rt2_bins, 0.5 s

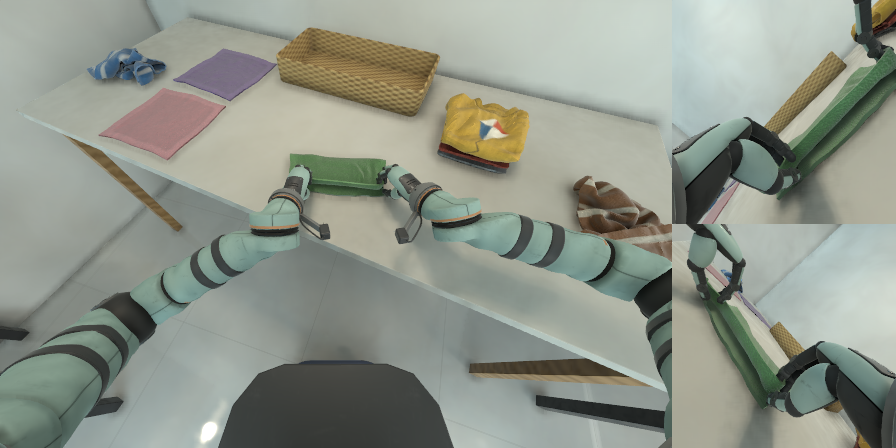R 565 -112 25, 47 22 -85, 77 37 52, 9, tips 12 29 105, 18 52 105, 3 50 105. L 566 68 27, 52 -5 -85, -85 9 -52, 9, tips 13 -29 104, 18 -49 105, 3 -52 105. Base. Head 0 45. Camera 200 -1 467, 51 0 -86, 0 -100 0

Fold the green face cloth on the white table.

0 122 128 132 128 128 128 135 128 123 127 127 138 127 128 139 127 122 128 130 128 128 128 132 128 131 128 127 116 126 128 119 127 128 128 128 128 128
